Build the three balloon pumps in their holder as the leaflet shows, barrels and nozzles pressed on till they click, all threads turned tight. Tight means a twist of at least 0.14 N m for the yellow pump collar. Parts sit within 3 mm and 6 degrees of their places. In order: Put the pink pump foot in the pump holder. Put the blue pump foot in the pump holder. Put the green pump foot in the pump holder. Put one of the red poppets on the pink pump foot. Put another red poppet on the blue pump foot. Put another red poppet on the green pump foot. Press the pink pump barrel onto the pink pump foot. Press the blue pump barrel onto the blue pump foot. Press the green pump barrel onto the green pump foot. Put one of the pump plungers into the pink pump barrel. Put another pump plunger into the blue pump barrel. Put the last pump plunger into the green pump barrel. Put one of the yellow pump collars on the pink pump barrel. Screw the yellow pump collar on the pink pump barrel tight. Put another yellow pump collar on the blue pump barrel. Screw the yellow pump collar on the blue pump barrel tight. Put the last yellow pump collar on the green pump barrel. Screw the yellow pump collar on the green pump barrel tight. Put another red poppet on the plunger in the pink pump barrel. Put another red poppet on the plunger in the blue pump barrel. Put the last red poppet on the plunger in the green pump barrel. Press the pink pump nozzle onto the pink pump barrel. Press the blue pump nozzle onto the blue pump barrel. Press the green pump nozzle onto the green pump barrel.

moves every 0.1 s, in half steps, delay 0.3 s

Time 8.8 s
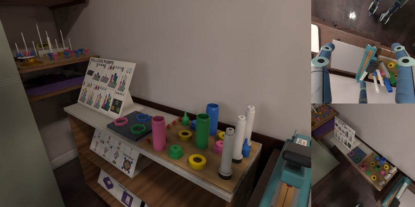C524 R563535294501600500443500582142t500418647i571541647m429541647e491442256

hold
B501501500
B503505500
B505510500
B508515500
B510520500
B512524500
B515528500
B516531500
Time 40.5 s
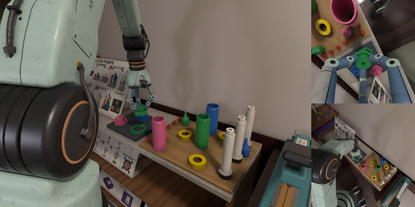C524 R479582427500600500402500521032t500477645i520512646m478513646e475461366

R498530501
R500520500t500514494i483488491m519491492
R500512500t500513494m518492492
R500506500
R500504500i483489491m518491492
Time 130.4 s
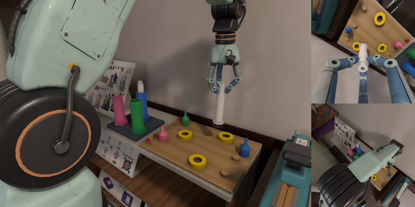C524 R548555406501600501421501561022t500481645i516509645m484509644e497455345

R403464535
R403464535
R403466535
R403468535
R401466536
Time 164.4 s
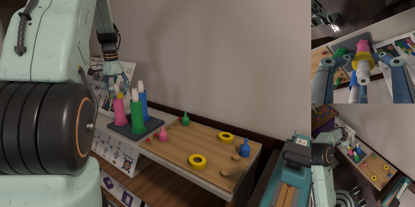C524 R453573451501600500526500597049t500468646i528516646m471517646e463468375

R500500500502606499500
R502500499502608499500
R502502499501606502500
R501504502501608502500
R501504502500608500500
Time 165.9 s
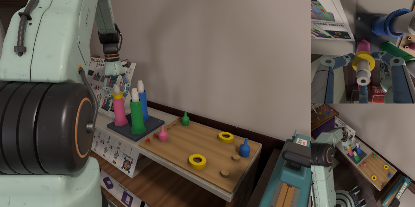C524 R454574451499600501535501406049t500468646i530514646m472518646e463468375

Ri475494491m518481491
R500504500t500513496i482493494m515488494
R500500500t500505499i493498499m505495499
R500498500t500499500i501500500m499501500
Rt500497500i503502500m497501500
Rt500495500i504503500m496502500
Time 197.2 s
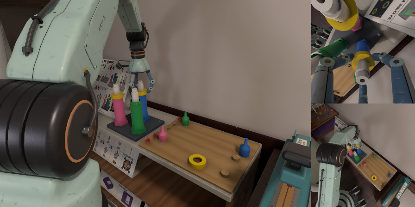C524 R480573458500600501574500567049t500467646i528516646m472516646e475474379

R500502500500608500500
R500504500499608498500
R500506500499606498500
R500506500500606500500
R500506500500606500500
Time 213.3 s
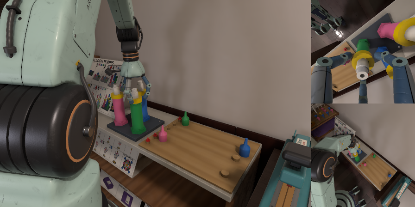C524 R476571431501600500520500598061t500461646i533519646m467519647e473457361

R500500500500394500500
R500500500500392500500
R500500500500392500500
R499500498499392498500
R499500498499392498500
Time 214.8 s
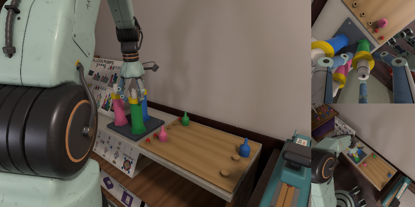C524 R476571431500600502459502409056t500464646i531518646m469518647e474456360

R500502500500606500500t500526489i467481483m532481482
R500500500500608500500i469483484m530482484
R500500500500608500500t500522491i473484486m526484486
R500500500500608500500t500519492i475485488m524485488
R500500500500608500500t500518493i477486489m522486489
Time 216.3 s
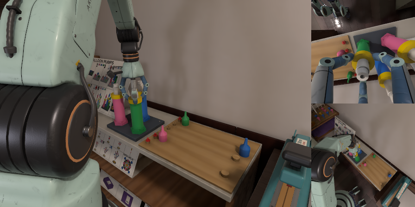C524 R476572431500600500501500600049t500467646i528517646m473516646e474457361

R500500500502608499500
R500500500500608500500
R500500500500606500500
R500500500500606500500
R502500499500606500500
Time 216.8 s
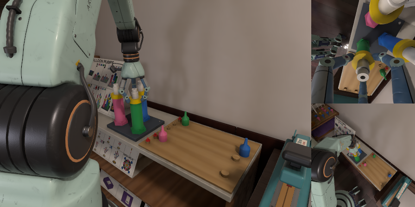C524 R476572431500600500591500542049t500467646i528517646m473516646e474457361

R501500497500606500500
R499500498500608500500
R500500500500608500500
R500500500500604500500i477486489m521486490
R500500500500596500500t500513496i483489493m516490494
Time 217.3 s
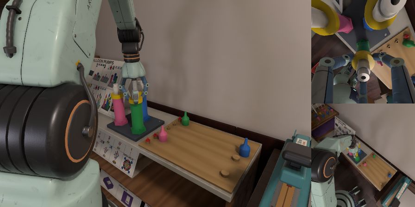C524 R477572431499600501583501445049t500467646i528517646m473516646e474457361

R500500500500564500500t500505499i494496498m506496498
R500500500500528500500t500499500i501501500m499501500
R500500500500510500500t500497500i502502500m498502500
Rt500496500i503502500m497502500
hold
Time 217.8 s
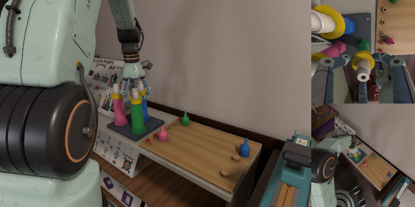C524 R477572431499600502522502402050t500466646i529516646m472516646e474456361

Rt500499500
hold
R500500500500494500500m498501500
R500500500500458500500t500499500i501501500
R500498500500420500500
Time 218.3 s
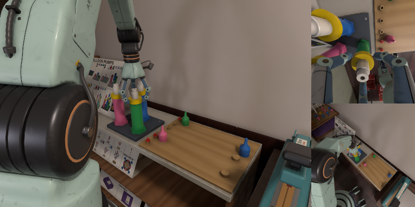C524 R477572431500600502517502402058t500462646i532519646m469518646e474456361

R500498500499400498500
R500500500500394500500
R500502500498394501500
R500500500500394500500
R500500500500392500500
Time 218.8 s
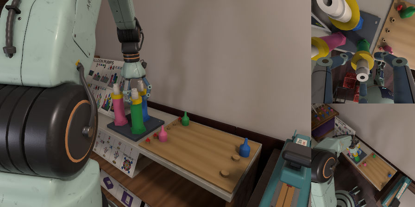C524 R477572431500600501571501430061t500461646i533520646m467519646e474457361

R500500500500392500500
R500500500500394500500
R500500500500392500500
R498500501500392500500
R499500503498394501500
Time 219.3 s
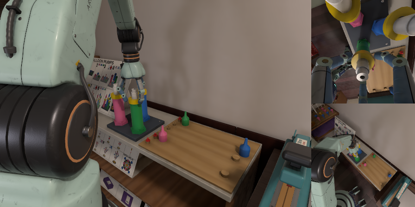C524 R477572431500600500597500524061t500461646i533520646m467519646e474457361

R501500502498394501500
R500500500500394500500
R500500500500394500500
R500500500500392500500
R500500500500392500500
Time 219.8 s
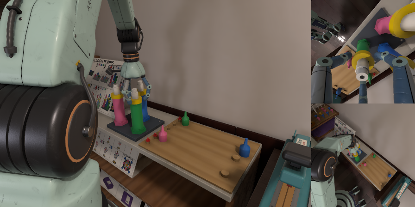C524 R476572431500600499539500592061t500461646i533520646m467519646e474457362

R500500500500394500500
R500500500500394500500
R499500498500394500500
R499500498500394500500
R500500500500392500500
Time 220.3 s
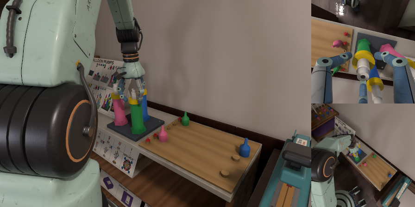C524 R477572431501600500434500575061t500461646i533520646m467519646e473457361

R500500500500392500500
R500500500500394500500
R500500500500394500500
R500500500500394500500
R500500500500398500500
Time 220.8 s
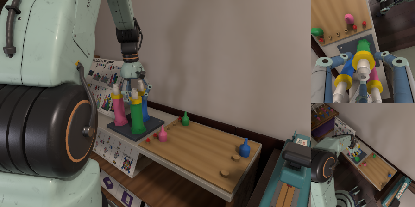C524 R476572431501600501402501482061t500461646i533520646m467519646e473456361

R500500500500406500500t500504500i497497500m504498500
R500500500500436500500
Rt500504500i496498500
R499500498500532500500t500504500i496498500m503498500
R499502498500578500500t500505499i494497498m506496498
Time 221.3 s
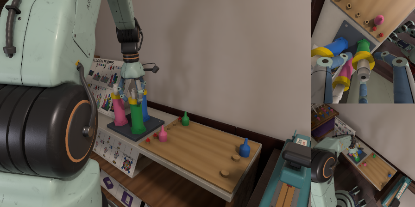C524 R476572431500600501451501413060t500462646i533519646m467519646e474457361

R500502500500600500500t500516495i480489492m521488492
R501500502500608500500t500526489i468482483m532481482
R501500502500608500500t500526489i468482483m533481482
R500500500500606500500t500524490i470484485m530482484
R500500500499606498500t500522491i471485486m528483486
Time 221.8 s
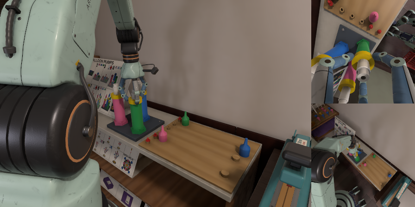C524 R476572431500600501422501437051t500467646i529516646m471517646e474457361

R500500500499608498500t500520492i473486487m527484487
R500500500500608500500i474487488m526485487
R500500500500606500500t500519493m525485488
R500500500500606500500i474487489
R500500500500606500500
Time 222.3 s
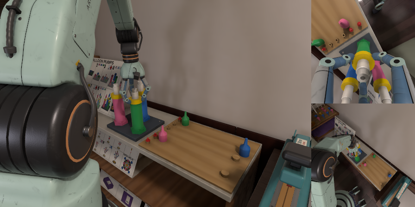C524 R476572431501600501406501534049t500468646i529516645m472516646e473457361

R500500500500608500500
R501500502500608500500
R503500501500606500500
R502500499500606500500t500518493i475488489m524486489
R500500500499608498500
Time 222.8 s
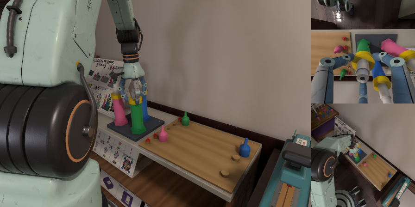C524 R476572431500600500491500600049t500468646i529516646m472516646e474457362

R500500500499606498500
R500500500500608500500
R500500500502608499500
R502500499500608500500
R499500498500608500500
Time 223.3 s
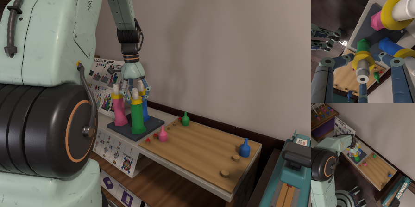C524 R476572431500600499580500560049t500468646i529516646m472516646e474457362

R499500498500608500500
R499500498500608500500
R500500500500608500500
R500500500499606498500
R500500500500604500500
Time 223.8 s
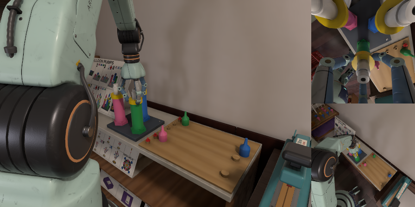C524 R476573431499600501596501473049t500468646i529516646m472516646e474457361

R500500500500594500500t500514495i481491493m519489492
R500500500500564500500t500505499i493497498m507496498
R500500500500530500500t500499500i501500500m499500500
R500500500500510500500t500497500i503501500m498501500
Rt500496500i503502500m497502500
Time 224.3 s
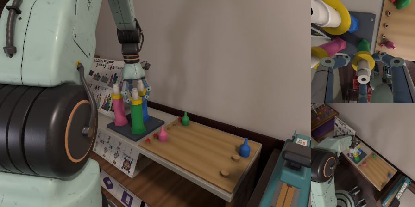C524 R477573431500600501525501403050t500468646i529516646m471516646e474457361

Rm498501500
Rt500499500i501501500
R500500500500492500500t500499500m499501500
R500500500500458500500t500499500i501501500m499501500
R500498500500420500500t500498501i501501501
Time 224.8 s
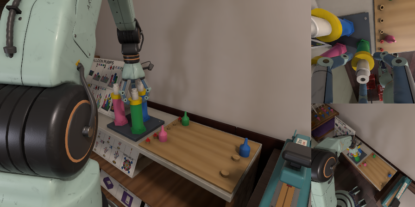C524 R476573431500600501517501401058t500463646i532518646m468518646e474457361

R500498500500400500500m499501501
R500500500500394500500
R500502500500394500500
R500500500500394500500
R500500500500392500500
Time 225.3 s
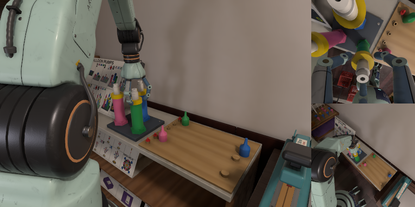C524 R476572431499600501578501438062t500461647i533519647m467520647e474457361

R500500500500394500500
R500500500500394500500
R500500500500392500500
R500500500498392501500
R500500500498392501500
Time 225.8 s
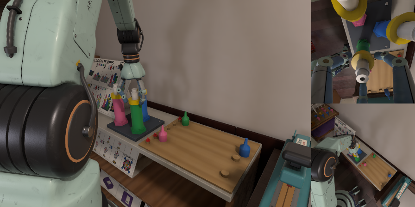C524 R476573431500600500594500534062t500461647i533519647m466520647e474457362

R501500502500394500500
R498500501500394500500
R498500501500392500500
R500500500500392500500
R500500500500394500500
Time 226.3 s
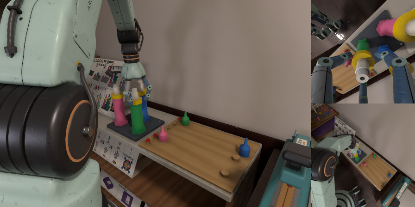C524 R477573431500600500530500595062t500461647i533519647m466520647e474457362

R500500500500392500500
R500500500500392500500
R499500498500394500500
R499500498500394500500
R500500500500392500500
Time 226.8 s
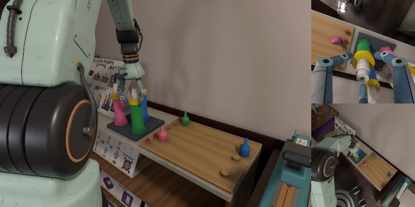C524 R476573431501600501434500575062t500461647i533519647m466520647e473457362

R500500500500392500500
R500500500500392500500
R500500500500394500500
R500500500500394500500
R500500500500394500500
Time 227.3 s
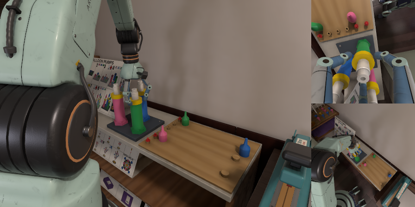C524 R476573431501600501402501482062t500461647i533519647m466520647e473457361

R502500499500406500500t500506500i495497500m505497500
R502500499500438500500
R500500500t500506500m505497500
R498500501502532499500t500505498i494496498m507496498
R500500500502578499500t500514495i483490493m518489493
